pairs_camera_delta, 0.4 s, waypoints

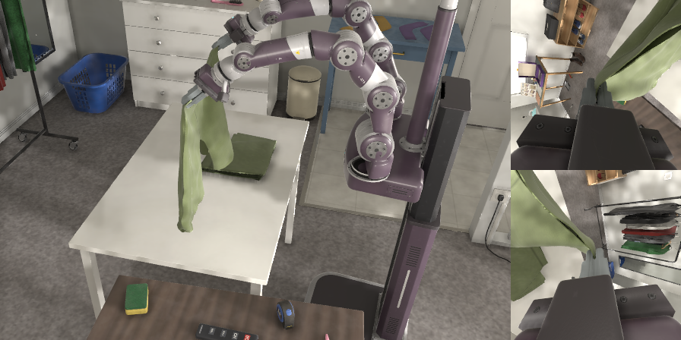R -128 -415 1713, -79 38 49, -57 -73 -36, 3. L -198 -202 1497, -76 48 44, 65 55 53, 7. Base. Camera 1264, 3 -81 -59

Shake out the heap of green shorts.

R: position x=-2 y=+6 z=+5 rotation rx=-0.2 ry=+0.6 rz=-0.9 grip=-3 | L: position x=-3 y=-24 z=-27 rotation rx=-7.3 ry=+7.9 rz=+8.0 grip=-3
